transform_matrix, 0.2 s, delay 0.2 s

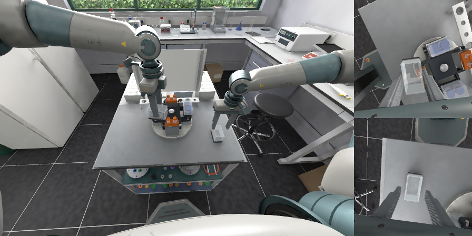R 478 -292 105, -1 0 -100, 12 99 0, 64. L 515 21 234, -1 1 -100, 95 -32 -1, 45. Base. Camera 134 -13 600, 66 -9 -75, -14 -99 0
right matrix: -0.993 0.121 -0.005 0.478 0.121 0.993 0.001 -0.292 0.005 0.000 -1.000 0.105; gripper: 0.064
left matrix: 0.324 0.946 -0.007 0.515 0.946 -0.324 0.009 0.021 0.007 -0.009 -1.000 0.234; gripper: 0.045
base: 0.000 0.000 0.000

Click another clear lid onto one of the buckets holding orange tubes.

right matrix: -0.993 0.122 -0.005 0.478 0.122 0.993 0.001 -0.292 0.005 0.000 -1.000 0.096
left matrix: 0.099 0.995 0.001 0.529 0.995 -0.099 0.004 -0.040 0.004 0.001 -1.000 0.222; gripper: 0.035
